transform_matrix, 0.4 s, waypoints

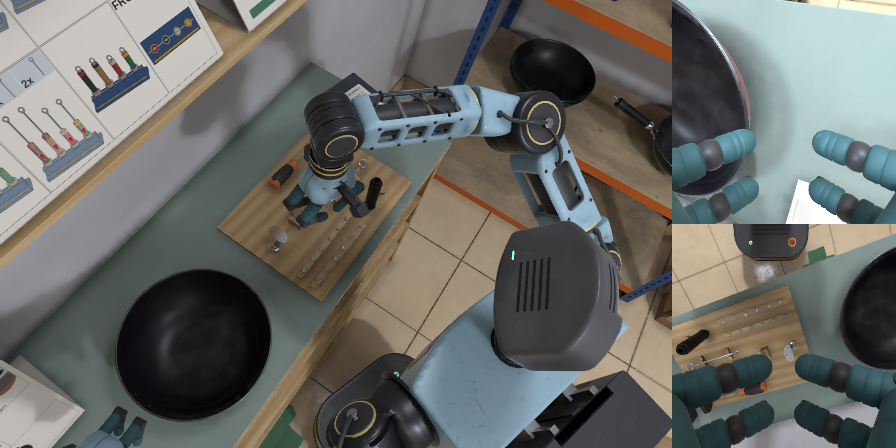R 404 73 370, 0 0 -100, 0 100 0, 13, tips 19 -15 109, 19 15 109, -19 15 109, -19 -15 109. L 305 547 155, 12 -26 -96, -47 84 -28, 33, tips 19 25 109, 19 -25 110, -19 -25 110, -19 25 110. Base. Camera 105 348 1090, 32 -34 -88, -60 -80 9
right matrix: -1.000 0.000 -0.002 0.404 0.000 1.000 -0.001 0.073 0.002 -0.001 -1.000 0.370; gripper: 0.013; thumb: 0.019 -0.015 0.109; index: 0.019 0.015 0.109; middle: -0.019 0.015 0.109; ring: -0.019 -0.015 0.109
left matrix: -0.876 -0.466 0.121 0.305 -0.481 0.838 -0.257 0.547 0.018 -0.284 -0.959 0.155; gripper: 0.033; thumb: 0.019 0.025 0.109; index: 0.019 -0.025 0.110; middle: -0.019 -0.025 0.110; ring: -0.019 0.025 0.110
base: 0.000 0.000 0.000

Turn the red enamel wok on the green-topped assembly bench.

right matrix: -1.000 0.000 -0.001 0.404 0.000 1.000 -0.002 0.073 0.001 -0.002 -1.000 0.370; thumb: 0.019 -0.014 0.109
left matrix: -0.912 -0.403 0.079 0.328 -0.409 0.868 -0.282 0.516 0.045 -0.290 -0.956 0.118; index: 0.019 -0.025 0.109; middle: -0.019 -0.025 0.109; ring: -0.019 0.024 0.109
